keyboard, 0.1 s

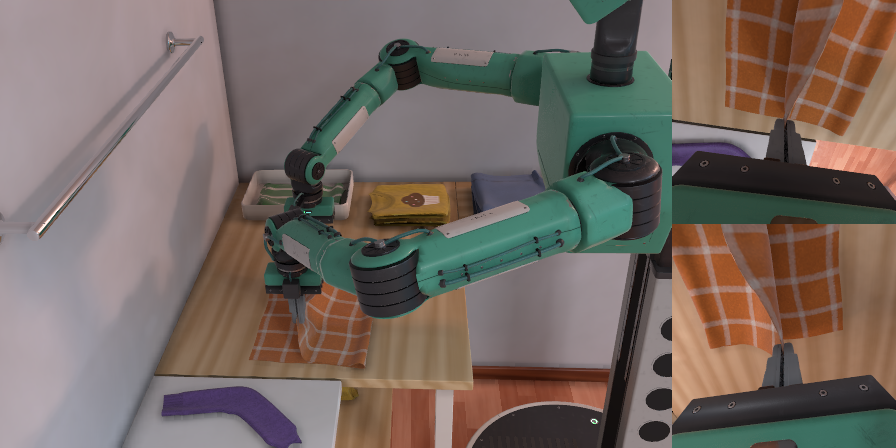R -106 925 1451, 2 100 -1, -99 2 10, 2. L -129 926 1186, 1 100 0, 99 -1 -10, 2. Base. Camera 1807, -3 51 86, 100 6 0

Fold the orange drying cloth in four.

R> a8 f8 w1 l1 x2 L> a8 f7 w1 l1 x2
